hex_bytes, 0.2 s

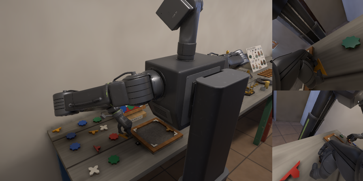R 378 646 1030, 12 98 -14, -52 -6 -85, 17, tips 14 19 91, 14 60 91, 5 37 62, -8 33 55, -18 32 50. L -61 644 815, 0 100 0, -86 0 51, 6, tips 14 -25 90, 15 -50 92, 5 -38 53, -9 -35 47, -18 -35 43. Base. Camera 695, 0 41 91, 100 0 0

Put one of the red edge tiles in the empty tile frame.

8726CD81F80782D99BC9480080080080080080080080080080080080080080080061E7077FF80180DA03FFF800800800800800800800800800800800800800800800800800800
